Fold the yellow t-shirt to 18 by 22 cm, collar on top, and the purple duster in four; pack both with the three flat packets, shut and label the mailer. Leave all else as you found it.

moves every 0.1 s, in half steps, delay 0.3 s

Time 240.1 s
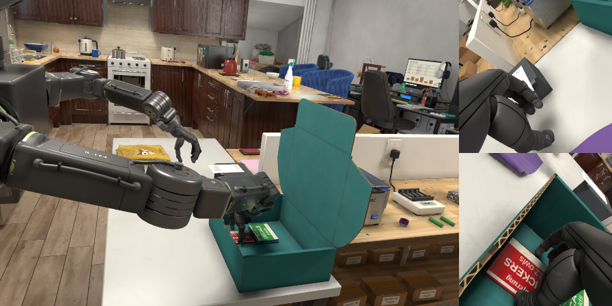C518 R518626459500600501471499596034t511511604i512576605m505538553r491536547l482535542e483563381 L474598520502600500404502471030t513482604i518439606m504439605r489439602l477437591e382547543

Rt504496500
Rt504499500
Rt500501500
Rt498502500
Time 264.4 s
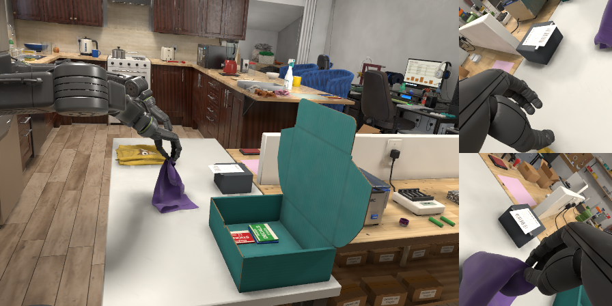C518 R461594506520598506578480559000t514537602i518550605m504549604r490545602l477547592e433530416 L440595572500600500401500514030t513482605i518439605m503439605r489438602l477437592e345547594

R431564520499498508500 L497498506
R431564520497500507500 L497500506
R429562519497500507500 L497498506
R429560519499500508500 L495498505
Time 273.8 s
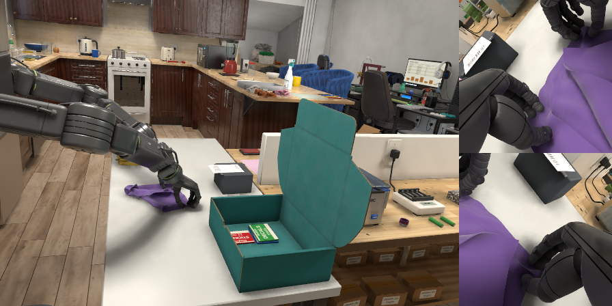C518 R477628499501600501582498557006t514535600i518552604m504555604r489555602l476556592e434551422 L459627529503600500400503497019t513477605i517445605m503445605r489444602l476442592e376566574

Rt499495502m500500501r500497500 Lt500498500i500501501m500501501r500502500l500502500
Rt500494502i500502501r500499500l500499500 Lt501493499i500502500m500501500r500505500l500505500
Rt500492502i500504501m500502501r500503500l500504500 Lt501484496i500507498m500504499r500506500l500506500
Rt500490502i500506501m500503501r500506500l500506500 Lt502482494i500509497m500505498r500505500l501505500
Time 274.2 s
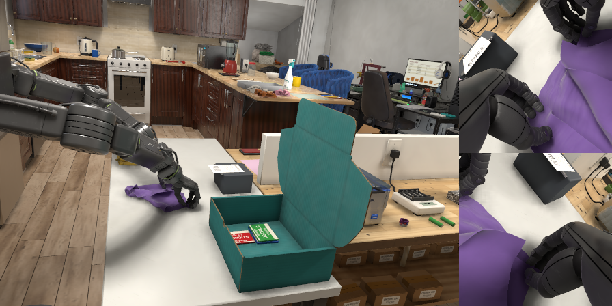C518 R477628500502600502582498557005t513534602i518550604m504554604r489552602l477553592e434551422 L459627529503600500400503497019t513477605i517445605m503445605r489444602l476442592e376566574

Rt499491502 Lt501490497i500505498m500503499r500504500l501503500
Rt499491502i500506501 Lt500500501i500501500l500503500
Rt499495501i500503501r500499500l500499500 Lt499503501i500500501
Rt500498501r500497500l500497500 Lt499504502i500499501m500500501r500499500l500500499
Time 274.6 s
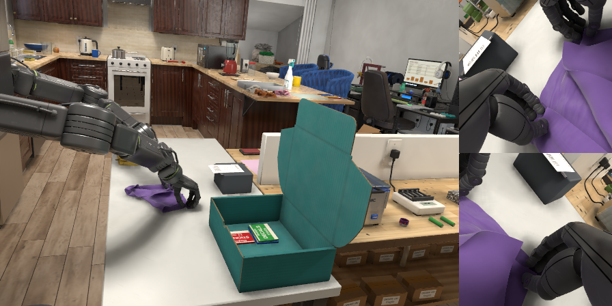C518 R477628500502600502582498557011t513530603i518552604m504554604r489553602l477555592e434551422 L459628529503600500400503497002t514465602i517451604m503448604r489450602l477448592e376566574

Rt500506499i500497500m500499500r500495500l500495500 Lt499507502i500497501m500499501r500497500l500497500
Rt501513496i500493498m500497499 Lt500508502m500498501r500496500l500495500
Rt502518494i500490497m500495499r500497500 Li500498501m500499501r500498500l500497500
Rt502515494i500491497r500498500l500498500 Lt500505501
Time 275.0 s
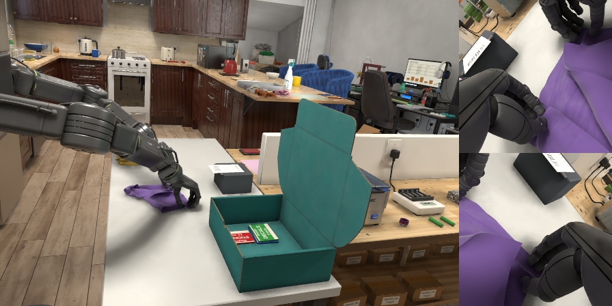C518 R477628500501600502582498557016t513527604i517555605m504555605r489554602l477555592e434551422 L459628529503600500400503497004t513467603i517451604m503449604r489451602l477450591e376566574

Rm500497499 Lt500505501i500498501m500500501
Rm500497499r500498500l500498500 Lt500502501i500500501m500501501r500501500l500501500
Ri499494498 Lt500494498i500503499m500501499r500505500l500506500
Rt501509496m500498500 Lt501486495i500507497m500503498
Ri500493498r500499500 Lt502481493i500509496m500505498r500505500l500505500
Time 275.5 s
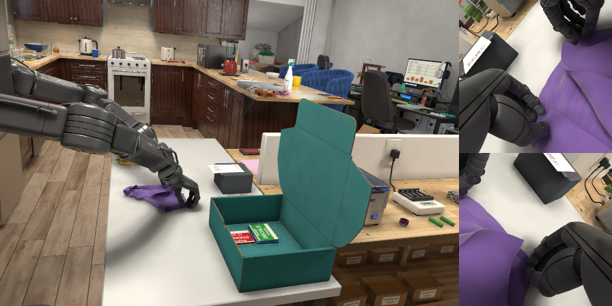C518 R477628500502600502582498557000t514538601i518550604m504551603r489550602l476551592e434551422 L459627529503600500400503497010t513472604i517450605m503449605r489449602l477447592e376566574

Rt501510496i500493498m500498500
Rl500499500
Ri499492498r500499500 Lt501488495i499508498
Rm500497500
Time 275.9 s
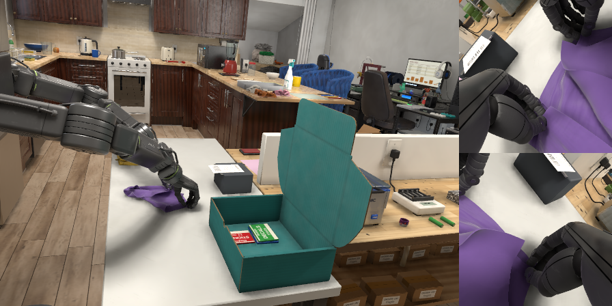C518 R477628500502600502582498557000t514538601i518550604m504550604r489549602l476551592e434551422 L459628529503600500400503497000t513464602i518453604m503452604r489454602l477453592e376566574

Rt501511496 Lt501487494i499509497m500504499r500501500l500501500
Rt501511495m500497499r500499500l500499500 Ll500502500
Rt501512495i500491497 Lt502486494r500502500
Rm500497499r500499500l501498500 Li500509497m501504499
Rr500499500
Li500510496
Lt501485493m500505498l500501500
Ri500490497
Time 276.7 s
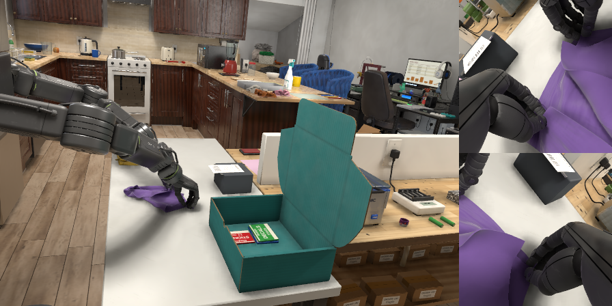C518 R477628500502600502582498557000t514538602i517550604m503549604r489547602l477548592e434551422 L459628529503600500400503497000t513464602i517453605m504453605r489457602l477455592e376566574

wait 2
R498502498r500499500 L498496500
R498496498m500497499 L498488500
R498488500 L498478502
R496478499t501513495 L497468504
R496472499m500497499l500499500e502480500 L497464506e500476508
R496470497t501513494i499489496 L497462507
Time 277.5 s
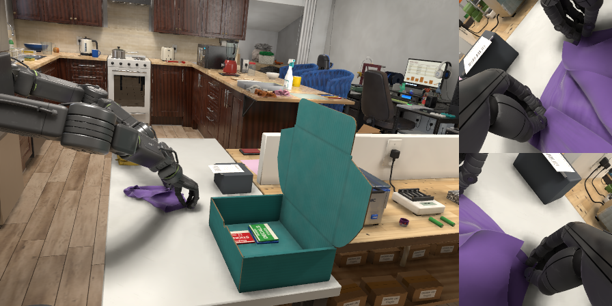C518 R477628500501600501582498557000t514538602i518550605m503548604r489546602l477547592e434551422 L459627529503600500400503497000t514464602i518453605m503454604r489457602l477456592e376565574

R498470498r500499500 L495462513
R498470498t501513494m500496498 L497464516
R498470500 L498466520
R498470500 L498468522
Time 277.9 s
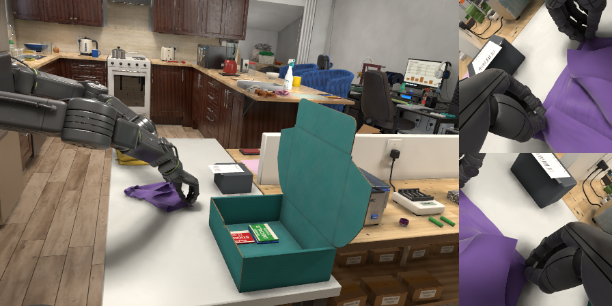C518 R477623499501600501582498557000t514538602i518551605m503548604r489545602l477547592e434547421 L459621530503600500400503497000t514464602i518453605m503454604r489457602l477456592e375561576

R498478500 L496474520
R498484500 L497480516
R498490498
hold
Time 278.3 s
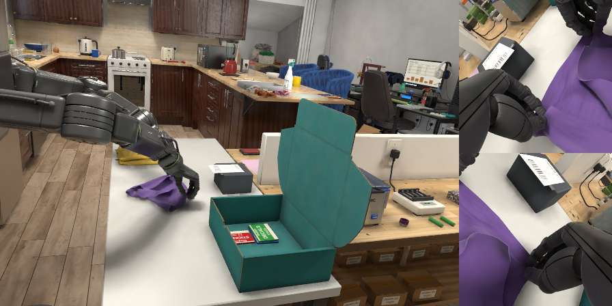C518 R477619500501600501582498557000t513538602i518551605m503548604r490544602l477546592e434545420 L459615534503600500400503497000t514464602i518453605m503454604r489457602l477456592e374559578

hold
hold
hold
hold
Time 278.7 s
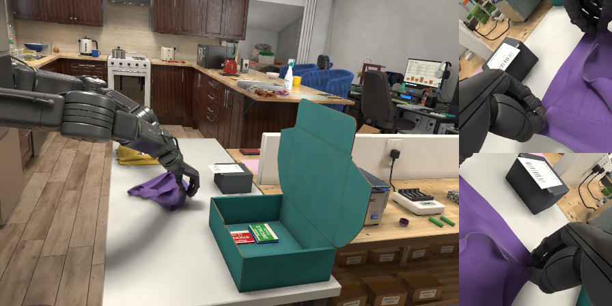C518 R477617500501600501582498557000t513538602i518551605m503548604r490544602l477546592e434544419 L459614535503600500400503497000t514463602i518453605m503454604r489457602l477456592e373558579

R500488498500502498500 L500488500
R503474496503504496500 L504476503501500496500
R505454493503508493500 L509458506501500494500
R508442489503510493500e499470486 L513446508501500492500
R510432490506512491500e499466486 L517438509502500490500
R510428490506512491500e498464487 L517434509500500490500
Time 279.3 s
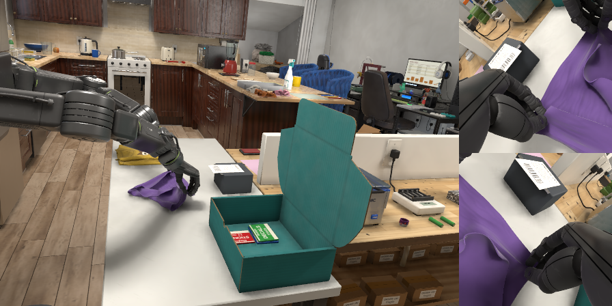C518 R477616499502600502582497557000t513538602i518551605m503548604r490544602l477546592e434543419 L459613535503600500400503497000t514463602i518453605m503454604r489457602l477456592e373557579

R512426490506512491500e497464485 L517432509500500490500
R512428490506512491500 L517432509500500490500
R512428492503510493500 L517432509
R512428492503508494500 L519432510501500492500
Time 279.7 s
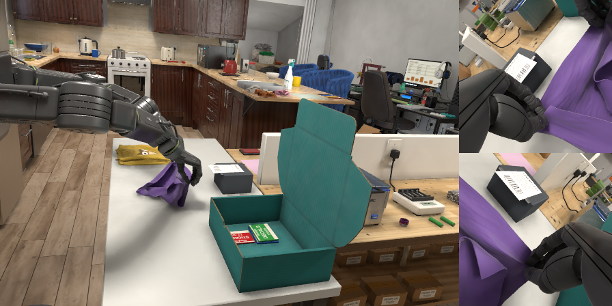C518 R479604498508600504586491551000t513538602i518551605m503548604r490544602l477546592e434536415 L462602537509600500400509497000t514463602i518453605m503454604r489457602l477456592e373553580

R512426492 L519430510e511464496
R513426494e494464497 L519430508e513464496
R511426494 L519430508
R513426494 L519428508
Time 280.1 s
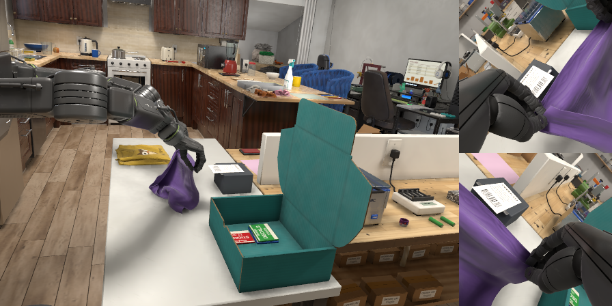C518 R482593497512599506588487545000t513538602i518551605m503548604r490544602l477546592e433531413 L465591539513599500401513497000t514463602i518453605m503454604r489457602l477456592e373548580

R513426494 L519430510
R513428494 L519430510
R511432496 L517434509
R511440496 L515442509500498500500
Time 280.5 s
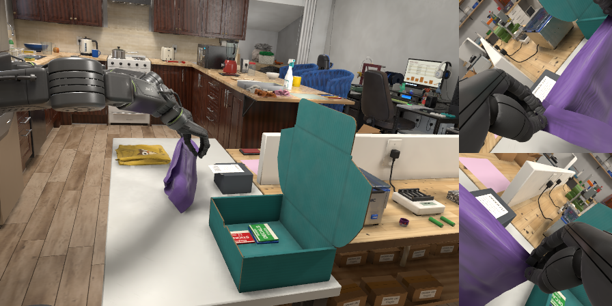C518 R484582496512599506588486545000t514538602i518551605m503548604r490544602l477546592e432527412 L468582540514599500401514497000t514463602i518453605m503454604r489457602l477456592e375544580

R507452495 L511454508
R505464495 L507464505
R503478496e497488506 L503478505
hold
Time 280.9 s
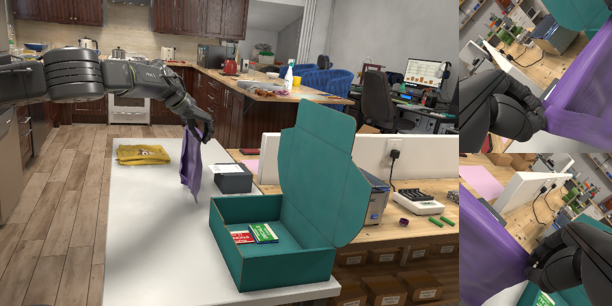C518 R486570496512599507588486545000t514538602i518551605m503548604r490544602l477546592e431522412 L472570541514599500401514497000t514463602i518453605m504454605r489457602l477456592e377539577

hold
hold
hold
hold
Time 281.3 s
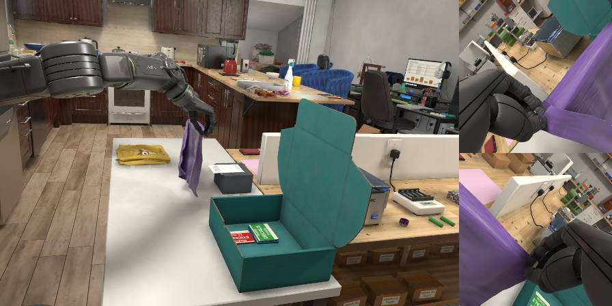C518 R487567496512599507588486545000t514538602i518551605m503548604r490544602l477546592e431520413 L473566542514599500401514496000t514463602i518453605m504454605r489457602l477456592e378538577

hold
hold
hold
hold
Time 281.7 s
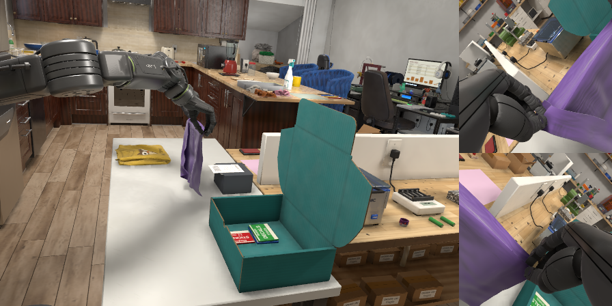C518 R487566496512599507588486545000t514538602i518551605m503548604r490544602l477546592e431520413 L473566542514599500401514496000t514463602i518453605m504454605r489457602l477456592e378538577

hold
hold
hold
hold
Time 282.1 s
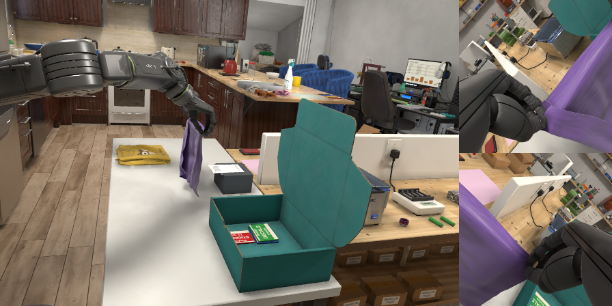C518 R487566496512599507588486545000t514538602i518551605m503548604r490544602l477546592e431520413 L473566542514599500401514496000t514463602i518453605m504454605r489457602l477456592e378538577

hold
hold
hold
hold
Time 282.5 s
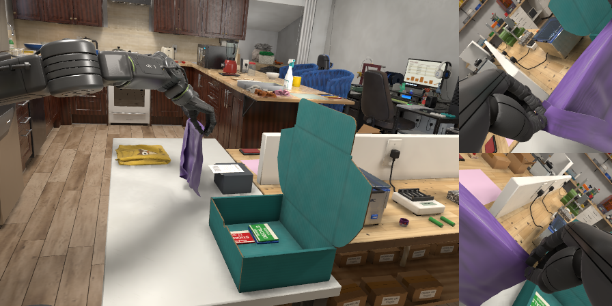C518 R487566496512599507588486545000t514538602i518551605m503548604r490544602l477546592e431520413 L473566542514599500401514496000t514463602i518453605m504454605r489457602l477456592e378538577

hold
hold
hold
hold
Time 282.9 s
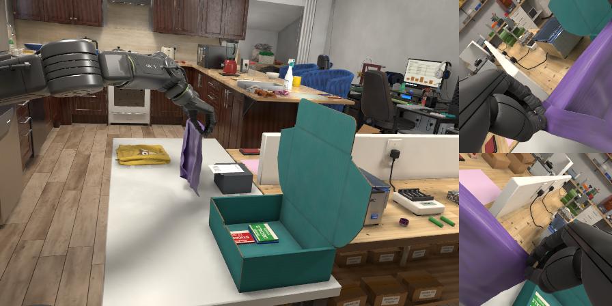C518 R487566496512599507588486545000t514538602i518551605m503548604r490544602l477546592e431520413 L473566542514599500401514496000t514463602i518453605m504454605r489457602l477456592e378538577

hold
hold
hold
hold
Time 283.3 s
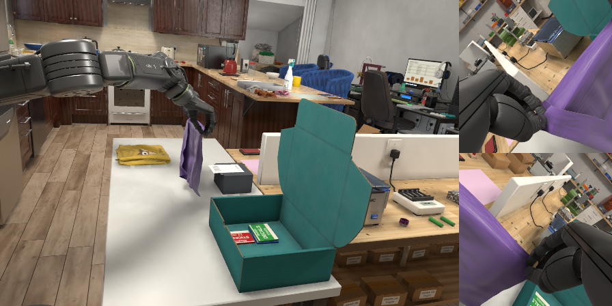C518 R487566496512599507588486545000t514538602i518551605m503548604r490544602l477546592e431520413 L473566542514599500401514496000t514463602i518453605m504454605r489457602l477456592e378538577

hold
hold
hold
hold
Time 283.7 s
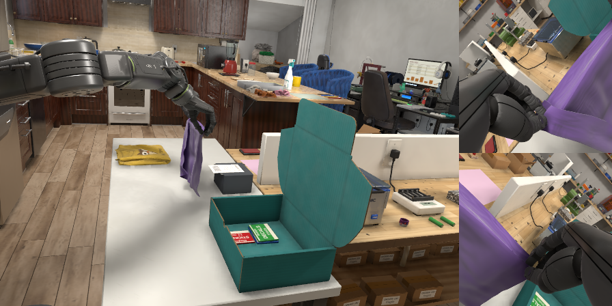C518 R487566496512599507588486545000t514538602i518551605m503548604r490544602l477546592e431520413 L473566542514599500401514496000t514463602i518453605m504454605r489457602l477456592e378538577

hold
hold
hold
L496500501502504500500
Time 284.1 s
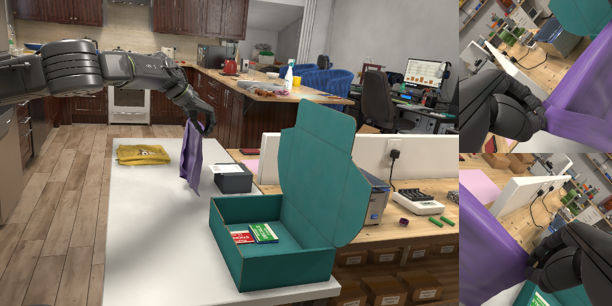C518 R487566496512599507588486545000t514538602i518551605m503548604r490544602l477546592e431520413 L473566542514599500401514496000t514463602i518453605m504454605r489457602l477456592e378538577

R499500496500498500500 L492500500502510500500
R499500496498496500500 L488500500502520502500
R497500495498494502500 L486500497502526502500
R497500495498494502500 L484500497502530502500
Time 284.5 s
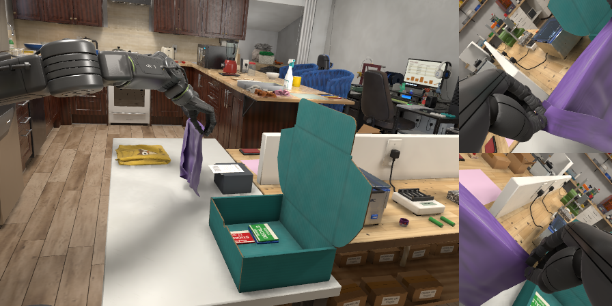C518 R487566496512599507588486545000t514538602i518551605m503548604r490544602l477546592e431520413 L473566541514599500401514499000t514463602i518453605m504454605r489457602l477456592e378538577

R495500495500494502500 L482500497502532502500
R495502495500494502500 L482502497504534503500
R495502495500492502500 L483502495504534503500e493500505
R497502495498492502500 L483500495504534503500
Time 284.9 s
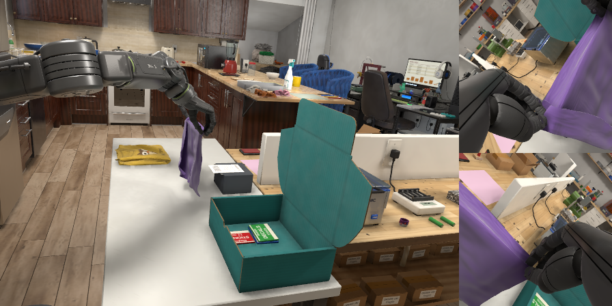C518 R487566496511599506587487548000t514538602i518551605m503548604r490544602l477546592e431520412 L471566541513599499402513512000t514463602i518453605m504454605r489457602l477456592e376538578

R496500497498492502500 L483500495502532502500
L483500495502532502500
R494500497500494502500 L483500495502534502500
R494500497500494502500 L483500493504534503500
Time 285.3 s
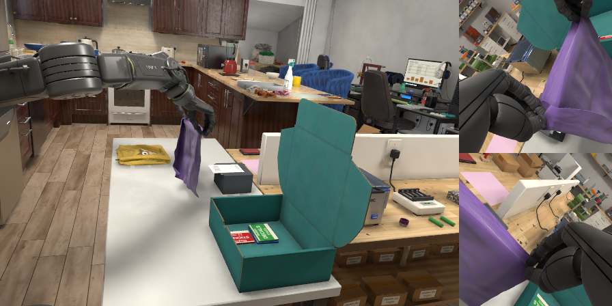C518 R486567496510599506585488552000t514538602i518551605m503548604r490544602l477546592e431521411 L469566540511599499406511531000t514463602i518453605m503453605r489457602l477456592e375539579

R494500497500492502500 L483500493504534503500
R494500497500492502500 L481500490504534503500
R494500497498492502500 L483498493501534504500
L483498493501534504500
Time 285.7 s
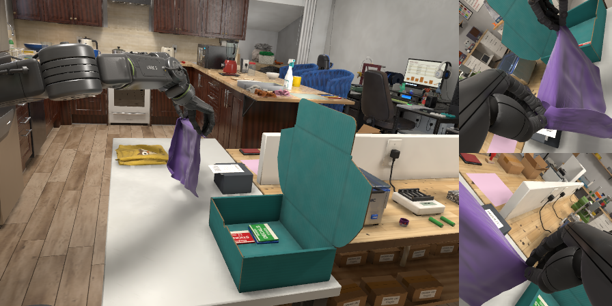C518 R486567496509599506583490555000t514538602i518551605m503548604r490544602l477546592e431521411 L466566539509600498414509550000t514463602i518453605m503454605r489457602l477456592e375540580

R494498499498494500500 L483498493502532502500
R494498499500492502500 L483500493502532502500
R494498499500492502500 L483500493502534502500
R494498497500492502500 L483498491504534503500
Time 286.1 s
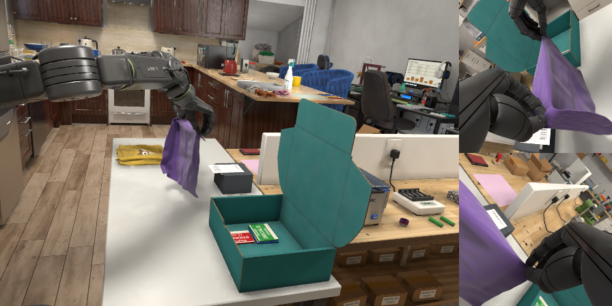C518 R485567495508600505581491558000t514538602i518551605m503548604r490544602l477546592e431522410 L464566538507600497424507564000t513463602i518453605m503454605r489457602l477456592e375541579

R494498497500492502500 L483498491504534503500e515498486
L483498493502532502500e514488488
R494498499500494502500 L483498493502532502500e514480488
R494500499498494502500 L483498493501532504500e515478486
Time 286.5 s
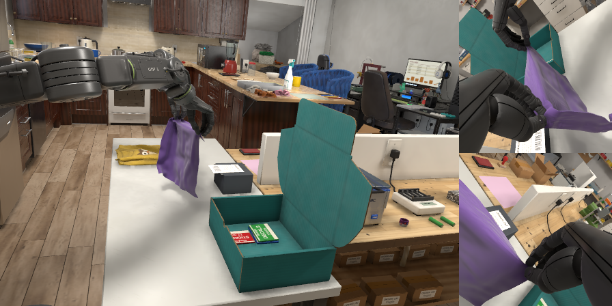C518 R485567495506600505578492562000t514538602i518551605m503548604r490544602l477546592e431522410 L461566537505600498439505579000t513463602i518453605m503454604r489457602l477456592e377542577

R494500499498492502500 L483498491502534502500e513480486
R494500497498492502500 L483500493504534503500e515478485
R496498497500492500500 L483498493504534503500e513476484
R494498497500494500500 L481498492504532503500e515476485
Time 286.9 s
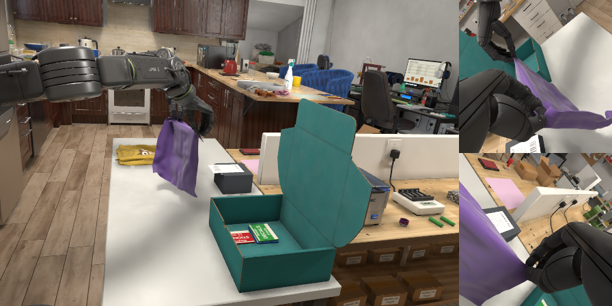C518 R484567495505600504576493565000t514538602i518551605m503548604r490544602l477546592e431522410 L458566536503600498455503589000t513463602i518453605m503454604r489457602l477456592e379539576

R494498499500494502500 L483498491502532502500e518476481
R494498499500494502500 L483498493502530502500e515480483
R496498499500494502500 L485498493502528502500e514480482
L489498494502522502500e514478482
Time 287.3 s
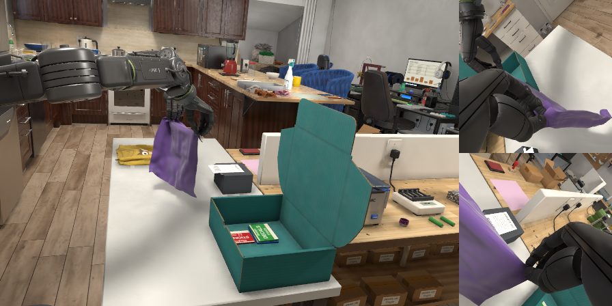C518 R484567495505600504573494568000t514538602i518551605m503548604r490544602l477546592e431523409 L456566535502600499470501595000t513463602i518453605m503454604r489457602l477456592e380536575

R496498497500496500500 L491498496502516502500t502486494e511476484
hold
L494498499
L496498499500502500500r500501500
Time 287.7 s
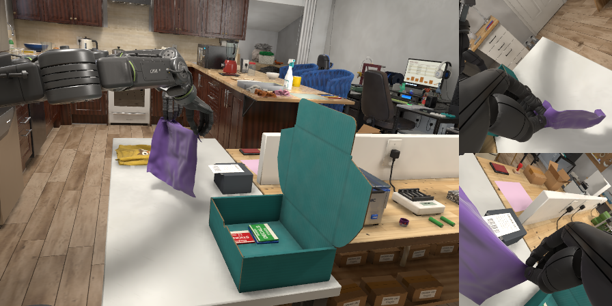C518 R483567495503600504571495570000t514538602i518551605m503548604r490544602l477546592e431523409 L454567534500600500484500599000t513463602i518453605m503454604r489457602l477456592e381532573

hold
Li499511496
hold
hold
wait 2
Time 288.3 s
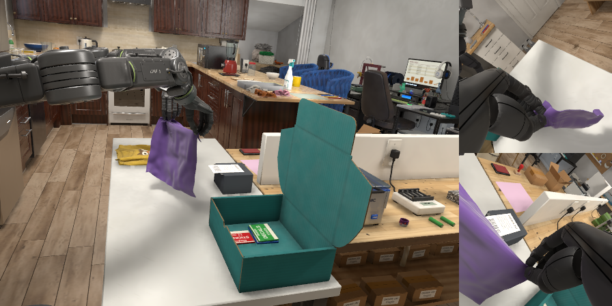C518 R483567495504600504570495571000t514538602i518551605m503547604r490544602l477546592e431523409 L454566534500600500488500599000t513462602i518453605m503454605r489458602l477456592e382530572

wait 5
R498510498 L496510501
R500522498 L495522503e498504502
R503538494 L493538505e497504504
R501548492 L491546504e497508506
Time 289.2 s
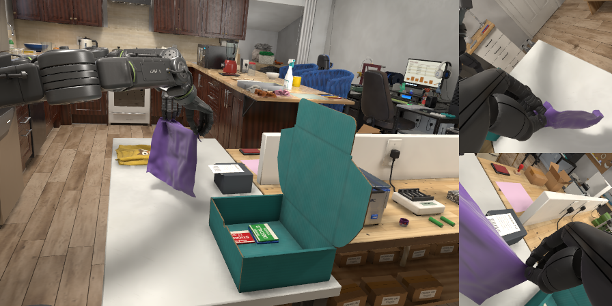C518 R483567495504600504571494571000t514538602i518551605m503547604r490544602l477546592e431523409 L454566534500600500488500599000t513462602i519453605m503454604r489458602l477456592e382530572

R496552487 L488550500l500501500
R489548484 L483550493t502487494i498512496
R475544479 L471546482
R464542473e496508469 L462542475r500501500
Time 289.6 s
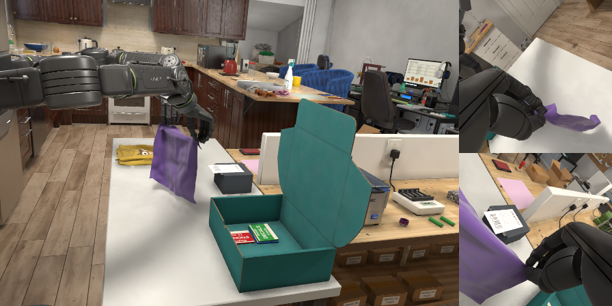C518 R484573494504600504571495571000t514538602i518551605m503547604r490544602l477546592e432526409 L453573535500600500488500599000t513460602i519453605m504457603r489458602l477456592e381531573

R457540470 L457540470i499512495m500503500
R455538469 L457538468m500503499l500501500
R455540469 L457538468
R459540470 L459540470t503488495i498512495r500501500
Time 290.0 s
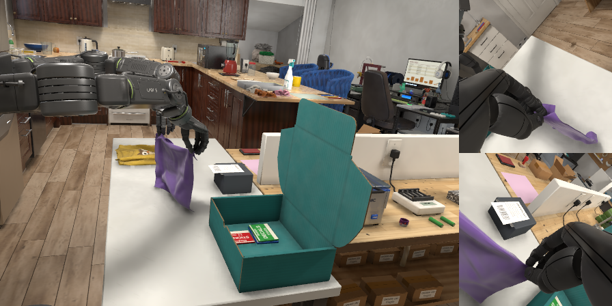C518 R480580491504600504571494571000t514538602i518551605m503547604r490544602l477546592e431528404 L449581532500600500487500599000t512459601i518453606m503456604r489459602l477457592e378534576

R459540470 L459540470
R459540470 L461538470
R459540470 L461538470m501503499
R461540470 L461540470i499513495m501504499
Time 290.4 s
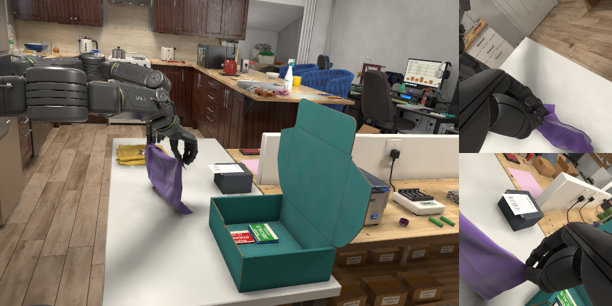C518 R473588485504600504571494571000t514538602i518551605m503547604r490544602l477546592e430531397 L442588526500600500487500599000t512458601i518453606m503456604r489460602l477458592e374537580

R460540472 L460540472
R460540472e492514476 L460540472l500501500
R460542472 L460540472t503488494m500504498r500501500
R462540473 L460540472
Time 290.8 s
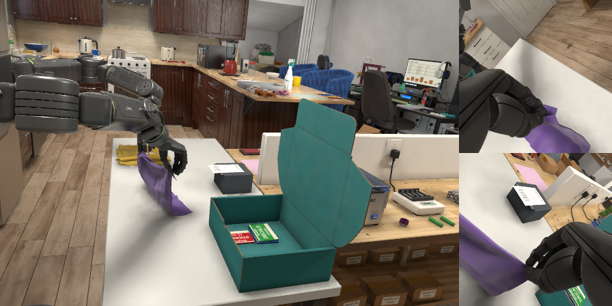C518 R466595480504600504571494571000t514538602i518551605m503547604r490544602l477546592e428534391 L436595522500600500487500599000t512458602i519454606m504456605r489460602l477458592e372539582

R464538473 L464538475
R468534476 L468534476
R475526481 L475528481
R480520486 L480520486
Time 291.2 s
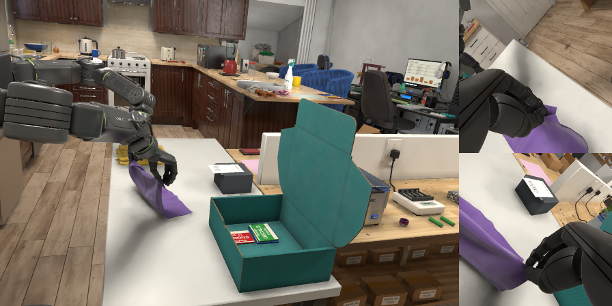C518 R461601477504600504571494571000t514538602i518551605m503547604r490544602l477546592e427536388 L430601518500600500487500599000t512458602i519454606m503457604r489461602l477459592e371541583

R487512493 L487512492
R493506497
hold
hold
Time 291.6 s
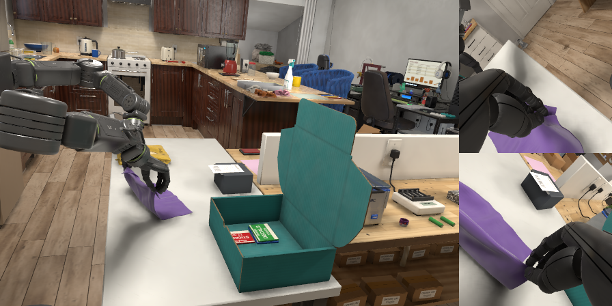C518 R457606473504600504570494571000t514538602i518551605m503547604r490544602l477546592e426539384 L426605515500600500487500599000t512458602i519454606m503457604r489461602l477459592e370543583

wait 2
R502504502498504500500 L504502503
R507512507498508502500 L509508508
R516522513498514502500 L517516515e509504494
R521528518500518502500 L523524521
